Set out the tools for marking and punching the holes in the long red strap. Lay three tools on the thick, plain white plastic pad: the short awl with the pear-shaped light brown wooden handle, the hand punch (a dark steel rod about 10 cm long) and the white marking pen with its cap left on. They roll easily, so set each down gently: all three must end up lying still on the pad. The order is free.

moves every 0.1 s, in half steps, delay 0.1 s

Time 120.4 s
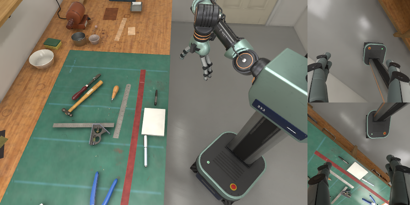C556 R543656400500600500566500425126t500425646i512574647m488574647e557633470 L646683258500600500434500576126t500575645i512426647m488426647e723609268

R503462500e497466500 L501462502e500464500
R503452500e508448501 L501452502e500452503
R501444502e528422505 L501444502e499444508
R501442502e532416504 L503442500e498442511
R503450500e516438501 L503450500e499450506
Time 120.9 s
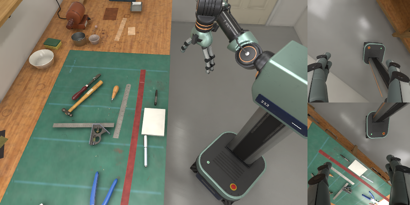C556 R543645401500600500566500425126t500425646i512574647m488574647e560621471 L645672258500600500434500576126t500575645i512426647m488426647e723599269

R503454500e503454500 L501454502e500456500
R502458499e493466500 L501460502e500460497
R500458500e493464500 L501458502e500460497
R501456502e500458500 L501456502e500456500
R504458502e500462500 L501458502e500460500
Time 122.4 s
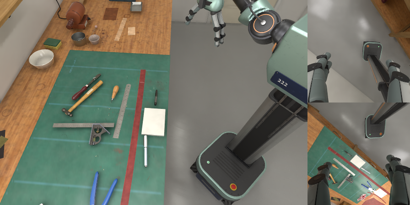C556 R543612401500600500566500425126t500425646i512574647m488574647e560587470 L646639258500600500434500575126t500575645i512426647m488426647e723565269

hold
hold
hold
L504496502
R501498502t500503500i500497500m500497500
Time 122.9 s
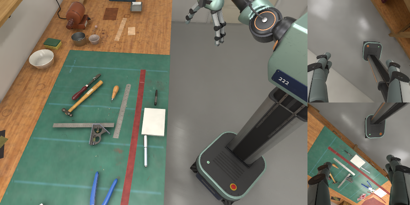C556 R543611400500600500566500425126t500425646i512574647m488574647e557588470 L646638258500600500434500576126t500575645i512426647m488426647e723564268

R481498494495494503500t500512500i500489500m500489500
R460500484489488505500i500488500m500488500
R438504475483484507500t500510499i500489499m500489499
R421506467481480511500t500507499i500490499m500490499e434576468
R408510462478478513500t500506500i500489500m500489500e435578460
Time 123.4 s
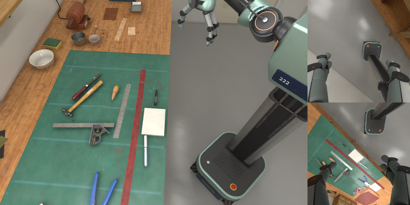C556 R534612396497600491572496431104t500438646i512560647m488560647e552594468 L646638258500600500434500575126t500575645i512426647m488426647e723564268

R403516456478478513500t500506500i500488500m500488500e449566462
R406524456480480514500t500506500i500487498m500487498e482526485
R412526459482482513500t500507500i500488494m500488494e484532484
R418532460483484514500t500508500i500487488m500487488e463570458
R417542455485484513500t500509499i500488486m500488486e452596436
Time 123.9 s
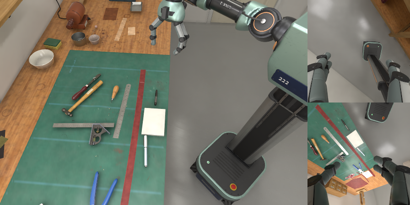C556 R509618385490595472584493446076t500448646i512541643m488541643e541608460 L646638258500600500434500576126t500575645i512426647m488426647e723564267

R415554452488486511500t500509496i500489490m500489490e460592433 L500498500
R417562451490488510500t500510492i500490495m500490495e470582433
R425570452492488510500t500510488i500492498m500492498
R435578453496488508500t500512487
R446582455499488506500t500510492i500497500m500497500
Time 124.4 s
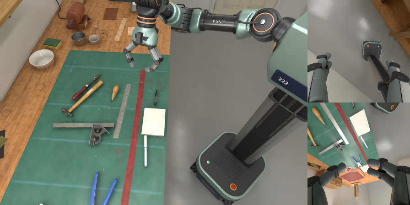C556 R487634372487591461591495458044t500464636i512525631m488525631e532631443 L645638258500600500434500576126t500575645i512426647m488426647e723564268

R453588454502488506500t500508496
R462594453503488505500t500506499
R472598453505488504500t500505500
R482600454507486503500
R491606452510484500500
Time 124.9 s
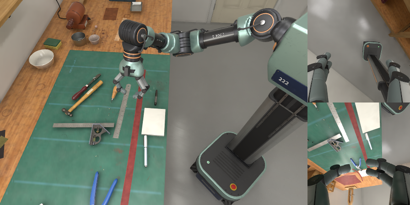C556 R477658360490592462595498469031t500475629i512523631m488523631e532649426 L645638258500600500434500576126t500575645i512426647m488426647e723564268

R501604453510484498500
R510600451510484498500
R519596455512482499500
R528598453513480498500
R537596455512480496500
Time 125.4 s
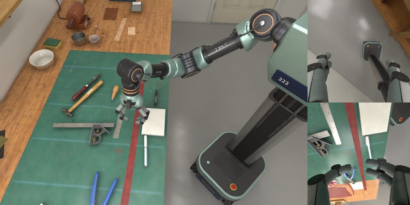C556 R479685347497596470599498484030t500476630i512523631m488523631e538662408 L645638258500600500434500576126t500575645i512426647m488426647e723564268

R544592452514478495500
R546584458512478496500
R544570465510480498500
R528562480506488498500
R511558492
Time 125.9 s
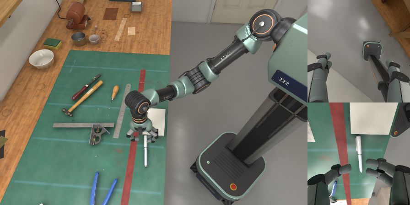C556 R489708336506598481600495502030t500476630i512523631m488523631e548671393 L646638258500600500434500576126t500575645i512426647m488426647e723564268

R502550503
R502538503500500500500
R501522502
hold
hold
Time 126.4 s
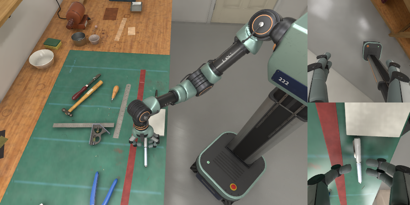C556 R490718336506598482600494503030t500476630i512523631m488523631e551673392 L645638258500600500434500576126t500575645i512426647m488426647e723564268

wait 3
R502498503
R502496503
R502496503
hold
hold
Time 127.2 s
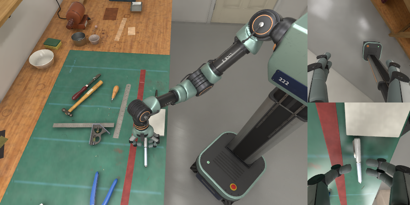C556 R490718336506598482600494503030t500476630i512523631m488523631e551673392 L646638258500600500434500576126t500575645i512426647m488426647e723564268

hold
R501502502
R500506500
R500510500
R502510499
R503508500
R503508500
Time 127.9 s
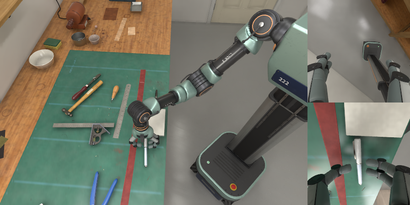C556 R490720336506598482600494503030t500476630i512523631m488523631e551673392 L646638258500600500434500576126t500575645i512426647m488426647e723564268

R500508500
R500510500
R501508502
R501508502
R501508502
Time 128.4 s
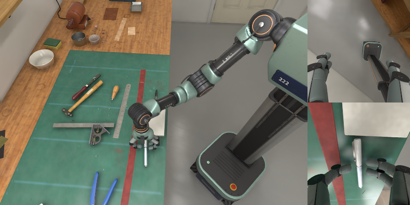C556 R490723335506598482600494503030t500476630i512523631m488523631e551674391 L646638258500600500434500576126t500575645i512426647m488426647e723564268

R501508502
R502508503
R501508502
R501498502
hold
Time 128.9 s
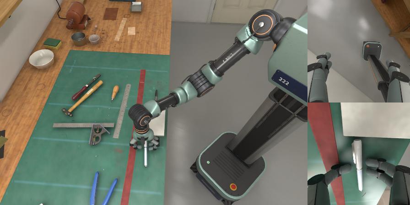C556 R490724335506598482600495503029t500476629i512523630m488523631e552674391 L646638258500600500434500576126t500575645i512426647m488426647e723564268

hold
hold
hold
hold
Rt500503500i500496500m500496500
Rt500504500i500495500m500495500
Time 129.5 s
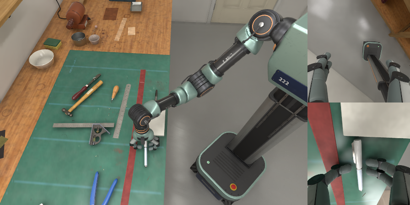C556 R490724335506598482600494503029t500476630i512522631m488523631e552674391 L646638258500600500434500576126t500575645i512426647m488426647e723564268

Ri500495500m500495500
Rt500503500i500495500m500495500
Rt500503500i500495500m500495500
Rt500503500i500495500m500495500
Rt500504500i500495500m500495500
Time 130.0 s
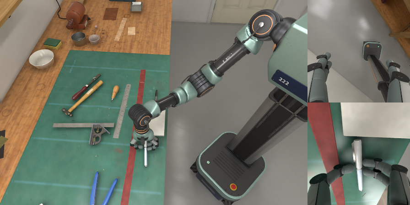C556 R490724335506598482600494503017t500481630i512515630m488515631e552674391 L646638258500600500434500576126t500575645i512426647m488426647e723564268

Rt500504500i500495500m500495500
R501500502t500504500i500495500m500495500
Rt500499500i500495501m500498500
R501502502t500501499i500500499m500499499
Rt500503497i500499498m500498498
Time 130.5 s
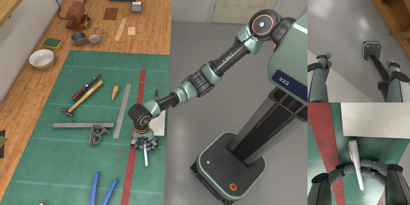C556 R490724335506598482600495503010t500484630i512510631m488511631e552674391 L646638258500600500434500576126t500575645i512426647m488426647e723564268

R500502503t500506496i500498498m500497497
Rt500505497m500497498
Rt500505498i500496499m500496499
hold
hold
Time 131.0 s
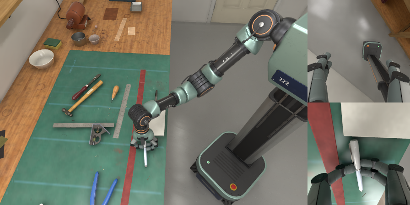C556 R490725335506598482600494503008t500485629i512510630m488510630e552674391 L646638258500600500434500576126t500575645i512426647m488426647e723564268

R501484502m500496498
R502466503
R508446514500502500500
R515436531
R529446558500506500500
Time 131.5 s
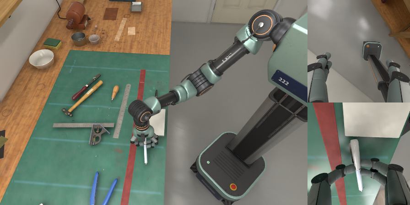C556 R491717337506598482600495502008t500485629i512510630m488510631e551674392 L645638258500600500434500576126t500575645i512426647m488426647e723564268

R540462582500510500500
R546482597499512498500
R548494600499512498500
R548504600500512497500
R548508596500510497500
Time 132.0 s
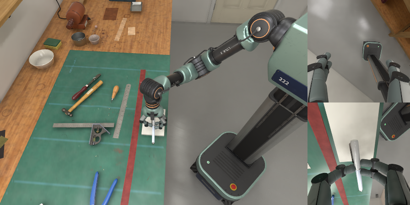C556 R501711358504598481600495493008t500485629i512510630m488510631e554676418 L646638258500600500434500576126t500575645i512426647m488426647e723564268

R540518577499508498500
R529528555499506498500
R515530529
R507524510
R504516502
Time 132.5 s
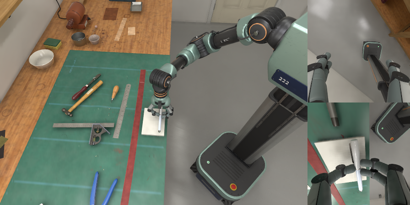C556 R508717373504598481599494488008t500485629i512510630m488510631e558667444 L646638259500600500434500575126t500575645i512426647m488426647e723564268

hold
hold
hold
hold
R503502500
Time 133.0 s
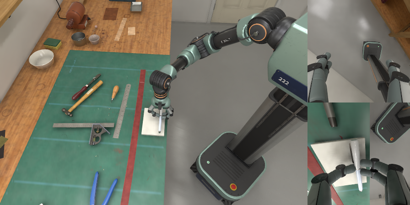C556 R509718373504598481599494488008t500485629i512510630m488510631e559668444 L646638258500600500434500576126t500575645i512426647m488426647e723564268

R503506500t500504499i500495497
R506508501501502502500
R506508501
R504506502
R502506503
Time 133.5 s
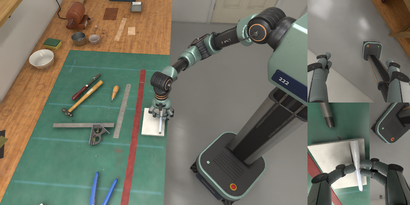C556 R509720373503598481599495487008t500485630i512510630m488510631e560669444 L646638258500600500434500576126t500575645i512426647m488426647e723564268

R501508502
R503508500
R501506502
R501498502
hold
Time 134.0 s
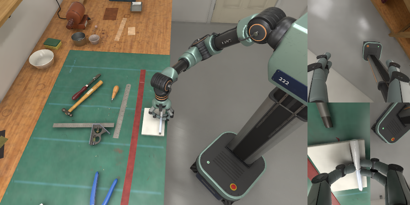C556 R509722373503598481599495487008t500485629i512510630m488510630e561670443 L646638258500600500434500576126t500575645i512426647m488426647e723564268

hold
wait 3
Ri500496498
Rt500502499i500498499m500498499
Rt500499500i500501500m500501500
Rt500498500i500502500m500502500
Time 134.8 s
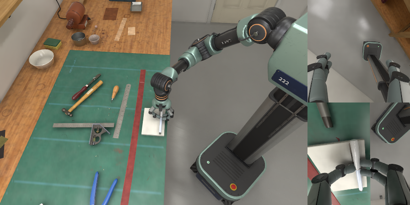C556 R509721373503598481599495487008t500485630i512510630m488510630e561670443 L646638258500600500434500576126t500575645i512426647m488426647e723564268

Rt500497500i500503500m500503500
Rt500496500i500504500m500504500
Rt500495500i500506500m500507500
Rt500495501
hold
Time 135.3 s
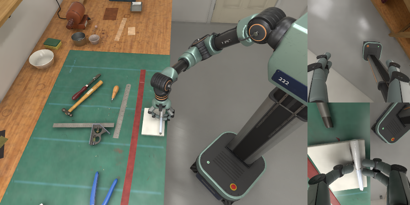C556 R509721373503598481599495487019t500480629i512516630m488516631e561670443 L646638258500600500434500576126t500575645i512426647m488426647e723564268

Rt500497500
Rt500498500i500501501
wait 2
Rt500500501
Rt500501500
Rt500502500i500501500
R503500500
Rt500502500
Rt500502500
Ri500501501
hold
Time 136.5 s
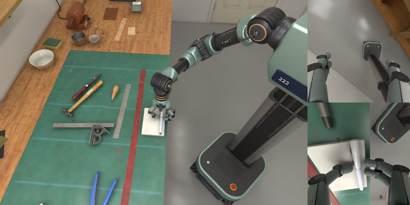C556 R509721373503598482599495487021t500480629i512518630m488518631e561670443 L646638258500600500434500576126t500575645i512426647m488426647e723564268

Rt500501500
hold
R501490502t500497500i500505501m500504500
R501474502t500496500i500506501
R498458514i500504500m500503500
R492448535504498499500i500501500
R486456564510496500500
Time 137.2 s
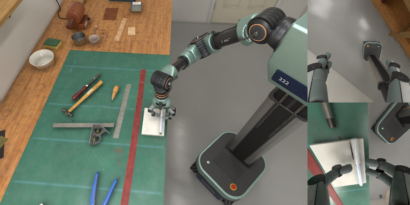C556 R509717374503598482599495487028t500477629i512523631m488522631e559666446 L646638258500600500434500576126t500575645i512426647m488426647e723564268

R481472591513494501500
R480490600514494500500
R481500594513496501500i500499500
R481506584513496501500
R487516568510496500500
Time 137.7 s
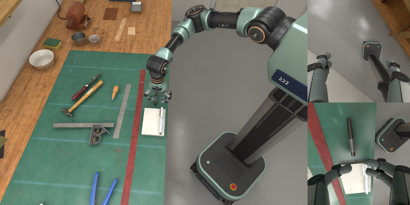C556 R504712396503600493599496490028t500477629i512523631m488522631e549637462 L646638259500600500434500576126t500575645i512426647m488426647e723564268

R489532554508496501500
R494536533
R499530516
R502516506
hold
